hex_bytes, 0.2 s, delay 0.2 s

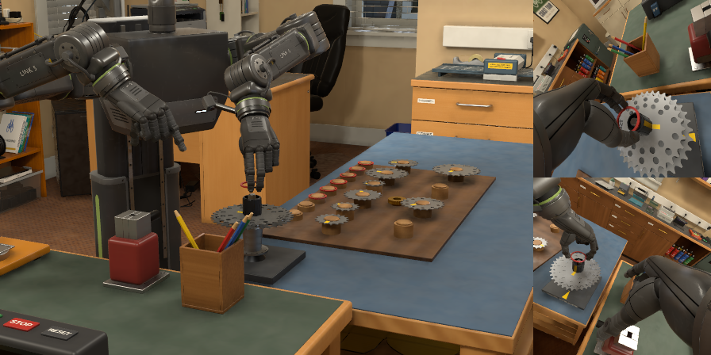R -186 310 1381, 15 96 26, 87 0 -48, 60, tips 13 -10 103, 13 89 104, 5 36 62, -8 34 55, -18 33 50. L -29 397 1449, 0 100 1, -20 -1 98, 38, tips 13 -13 105, 20 -64 106, 5 -64 106, -8 -34 54, -18 -33 49. Base. Camera 557, 0 26 97, 100 1 0

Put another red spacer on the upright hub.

8008008008008008004188008008008008008008008008008008008008008008008008008008008008008E3800800800800800800800800800800800800800800800800800800
